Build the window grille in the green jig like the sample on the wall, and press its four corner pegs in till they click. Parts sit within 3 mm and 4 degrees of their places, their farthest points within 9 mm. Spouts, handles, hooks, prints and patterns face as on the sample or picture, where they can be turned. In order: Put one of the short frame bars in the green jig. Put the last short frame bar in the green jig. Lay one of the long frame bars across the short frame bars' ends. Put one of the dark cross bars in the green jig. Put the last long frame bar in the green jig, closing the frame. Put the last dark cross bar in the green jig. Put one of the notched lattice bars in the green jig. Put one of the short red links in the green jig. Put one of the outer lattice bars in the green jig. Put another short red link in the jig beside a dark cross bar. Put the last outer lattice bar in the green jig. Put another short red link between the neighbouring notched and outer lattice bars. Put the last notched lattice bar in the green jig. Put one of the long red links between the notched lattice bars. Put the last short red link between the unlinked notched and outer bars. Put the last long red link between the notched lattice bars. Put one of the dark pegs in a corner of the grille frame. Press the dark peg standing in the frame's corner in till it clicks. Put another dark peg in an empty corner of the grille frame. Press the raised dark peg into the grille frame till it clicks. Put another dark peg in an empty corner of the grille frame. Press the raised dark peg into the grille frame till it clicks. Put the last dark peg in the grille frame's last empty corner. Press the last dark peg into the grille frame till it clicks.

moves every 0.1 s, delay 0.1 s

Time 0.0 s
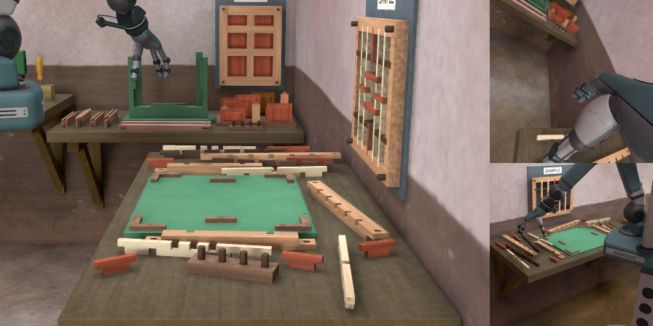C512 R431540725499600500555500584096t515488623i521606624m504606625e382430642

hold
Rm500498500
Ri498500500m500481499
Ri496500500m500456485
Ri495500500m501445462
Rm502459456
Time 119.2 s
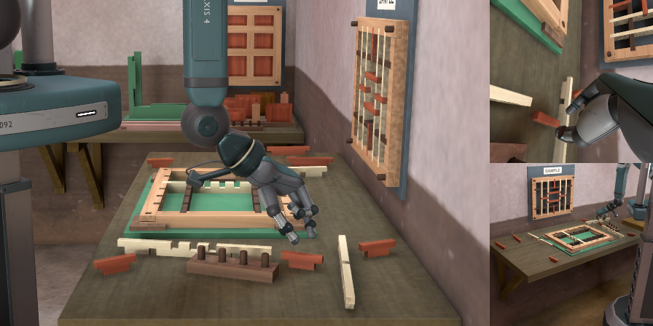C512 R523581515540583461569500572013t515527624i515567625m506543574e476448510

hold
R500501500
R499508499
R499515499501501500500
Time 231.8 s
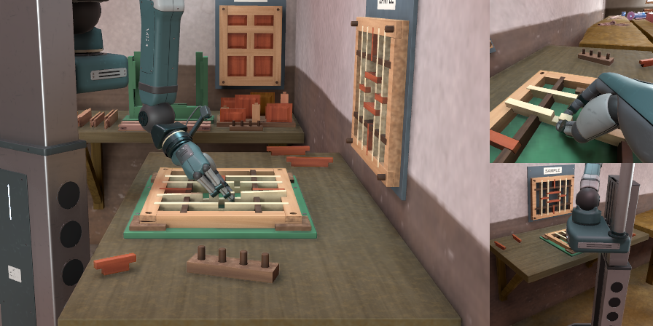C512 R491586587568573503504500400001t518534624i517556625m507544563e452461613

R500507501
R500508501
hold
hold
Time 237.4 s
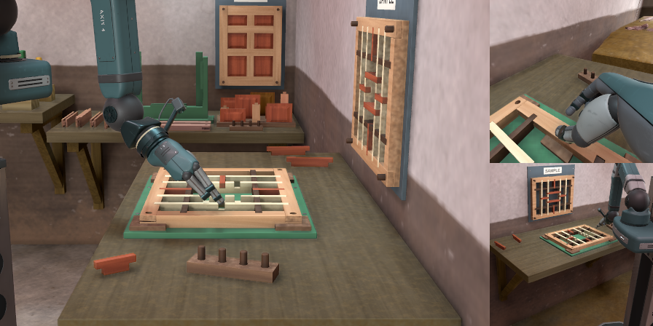C512 R486577556565573520529501404011t515528624i515565625m506543574e428454580

R499500499 B500500452
B500500439
R500500499 B500500434
B500500435
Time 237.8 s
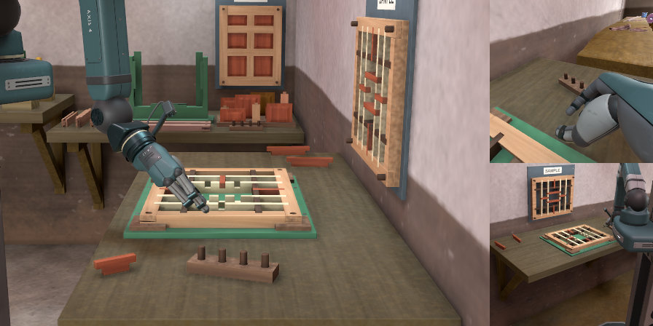C512 R479577541567574512517501401011t515528624i515565625m506543574e425454572

B500500442
B500500454
B500500471
R500500501
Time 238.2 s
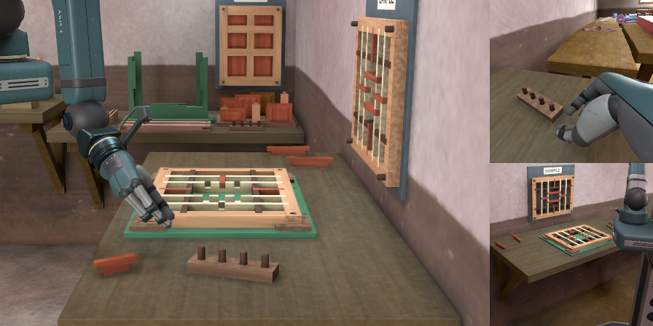C512 R467577521568574501500501400011t515528624i515565625m506543574e418454561

R500500501
hold
hold
hold
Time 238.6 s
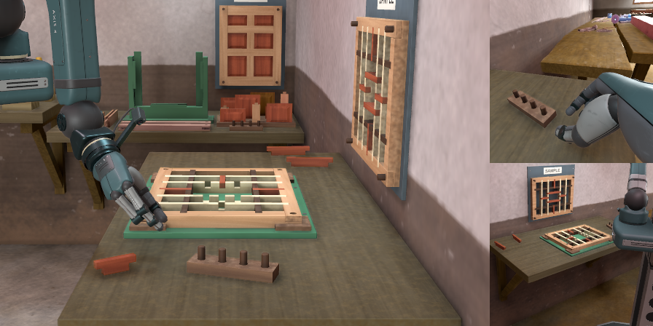C512 R465577519568574499498501400011t515528624i515565625m506543574e417454560

R503499507499497501500t500499500i500501500
R508498516497493503500
R514496530495488506500i500501500
R520495541494483508500
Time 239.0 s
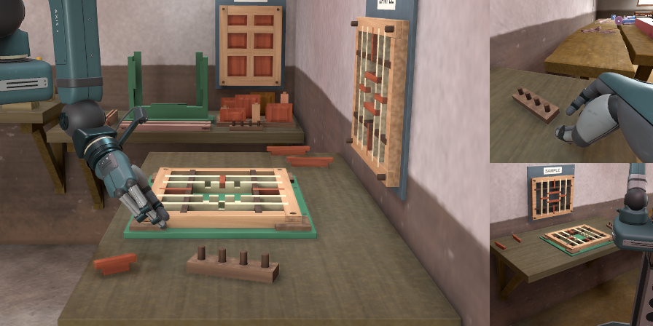C512 R466577522566575501502499400012t515527624i515566625m506543574e418453561

R524494551492479509500
R527493558490476509500
R529493562489474509500
R529494563489473509500
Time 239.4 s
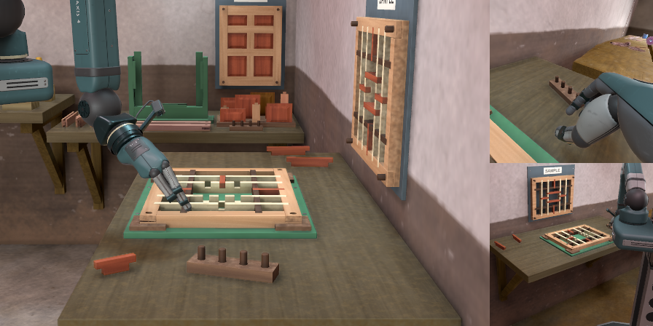C512 R475575542555583509531490405013t515527624i515566625m506543574e424449571

R530494563488473509500
R530495564488472508500
R530495564488472507500
R529496565487472506500
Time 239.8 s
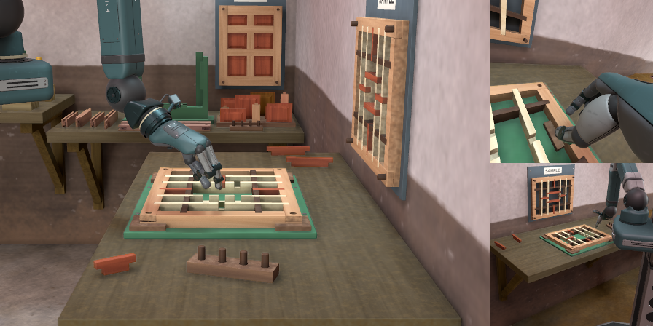C512 R485573567540591511566481427013t515527624i515566625m506543574e430445586

R529497565487472505500
R529498565487472505500
R529498566487473504500
R528499566486473503500
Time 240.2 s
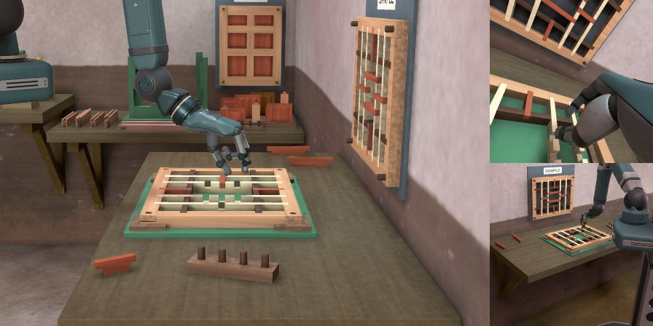C512 R496572593528596506590476463013t515527624i515566625m506543574e434443601

R528500566486473502500
R527501566486474502500
R527501566486474501500
R527501566486475500500
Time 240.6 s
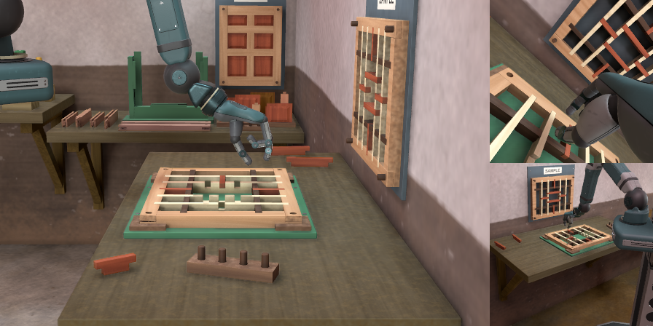C512 R507572618524597496597477504013t515527624i515566625m506543574e437445616

R526503566486475499500
R526504566486476499500
R525505566486476498500
R525505566487477498500
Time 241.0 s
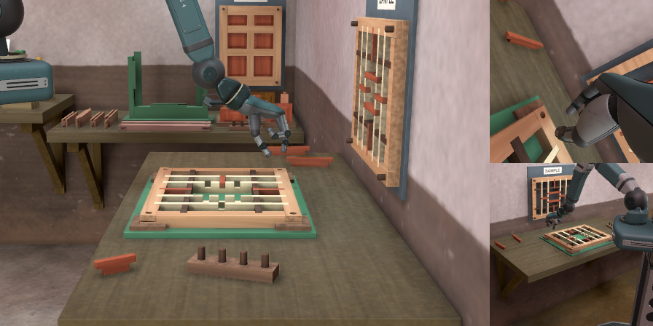C512 R517573644528595485588481543013t515527624i515566625m506543574e439449629

R525505565487478497500
R525506564487478496500
R524507563487479496500
R523508560488480496500
